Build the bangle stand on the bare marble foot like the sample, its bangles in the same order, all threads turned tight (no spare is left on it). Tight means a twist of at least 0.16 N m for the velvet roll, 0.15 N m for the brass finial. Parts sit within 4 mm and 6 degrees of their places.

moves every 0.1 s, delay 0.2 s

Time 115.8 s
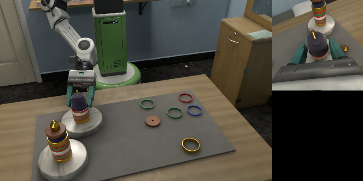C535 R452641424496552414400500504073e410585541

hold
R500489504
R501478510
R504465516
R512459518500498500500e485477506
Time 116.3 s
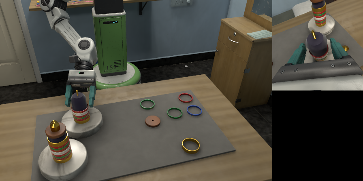C535 R452638425496552414400500504073e408582542

R529469515501494500500e490485496
R546484511501490500500e498497484
R556495508501488500500e504506476
R558500507501488500500e509511473
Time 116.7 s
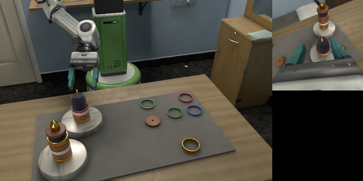C535 R458625432500552415400500500073e404576542

R558506506502488500500e512514471
R557511506502488500500e516516471
R555516506501488500500e519518473
R554519506501488500500e521519476
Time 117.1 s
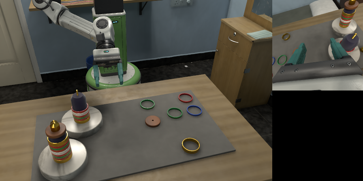C535 R486625435516554418402500481073e408582528

R553522506501489501500e524520477
R552524507501489501500e526520479
R551526507501489500500e527520480
R550526506502489500500e528519481
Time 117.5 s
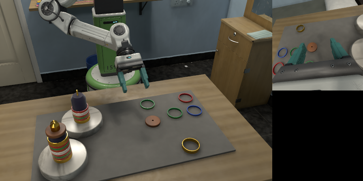C535 R509634437529556422407499464073e419590518

R550525506502489500500e529517482
R548523506501490500500e529516484
R538518505500492501500e524512488
R525513504500494501500e517508493
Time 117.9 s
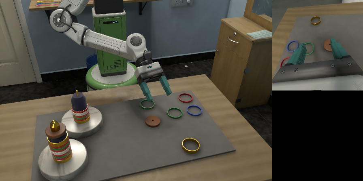C535 R531645439541557429413500450073e431598510

R512506502
R504502501
hold
hold
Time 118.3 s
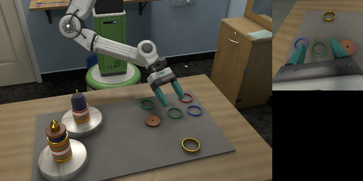C535 R540650440546558432417499444073e436600508

R502509496
R505520492
R505524493
R503522496e510508507
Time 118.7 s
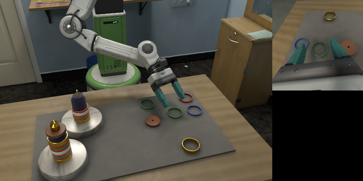C535 R541653439546558432417500444073e439602508

R501514499e506506506
Re502502503
hold
R500500500501499500481
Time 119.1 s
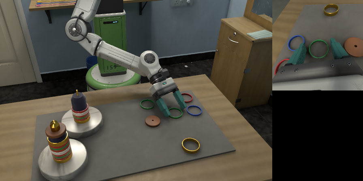C535 R542661438546558432417500444073e442604510

hold
R500499500500500500500
R500499500
hold
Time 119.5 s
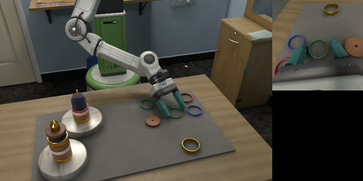C535 R542661438546558433418500443070e441604509

hold
hold
R500500500500500500493
R500500500500500500504
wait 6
R499489500
R496478499500501500500
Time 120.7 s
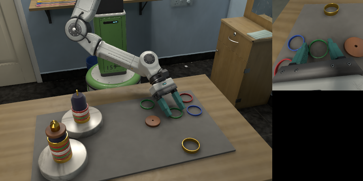C535 R542661438546558433418500443059e441604509

R484470497500503500500e481488497
R469469495500505500500e473485502
R457471493500507500500e468481506
R452475491500508500500e467479509
